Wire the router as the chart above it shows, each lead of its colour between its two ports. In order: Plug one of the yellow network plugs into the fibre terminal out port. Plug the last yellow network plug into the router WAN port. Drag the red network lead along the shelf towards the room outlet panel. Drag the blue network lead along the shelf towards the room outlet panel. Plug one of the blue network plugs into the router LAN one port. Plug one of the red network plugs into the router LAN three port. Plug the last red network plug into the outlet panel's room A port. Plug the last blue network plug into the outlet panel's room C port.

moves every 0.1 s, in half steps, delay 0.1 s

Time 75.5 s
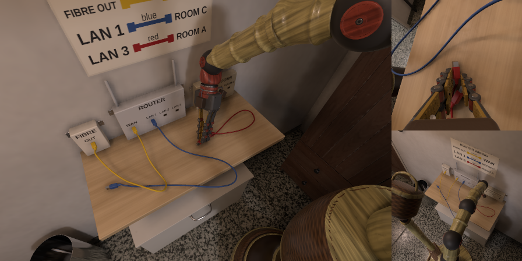C550 R508649369489589456430524567017e569527331

hold
hold
hold
hold
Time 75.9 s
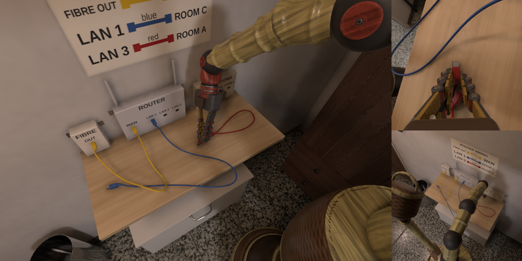C550 R508649369489589456430524567015e569527331

hold
R502490497504508498500
R503484495508518499500
R505474493511526498500
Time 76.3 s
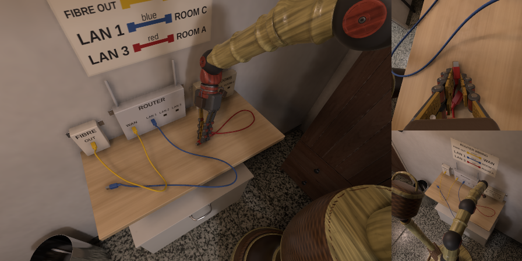C550 R508648369487591460434523572015e570524329

R506470492514532498500
R501468496515534496500
R498472496515534496500
R495474497514534498500
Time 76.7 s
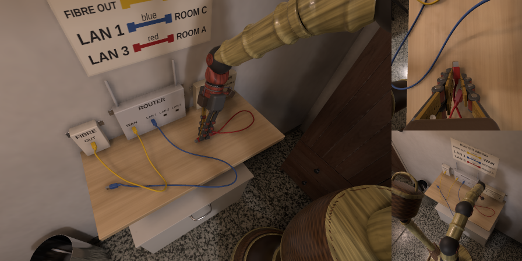C550 R508642367481595473455515588015e575515321

R495476497514534498500
R494476498514534498500
R494474498514534498500
R492476497513534495500
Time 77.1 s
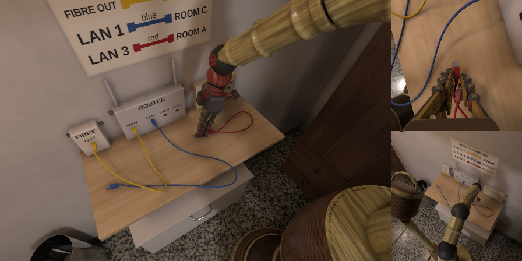C550 R506638367478597489479507598015e578509313

R490480500513534495500
R489482502515534496500
R490484500514534498500
R489482502514534498500
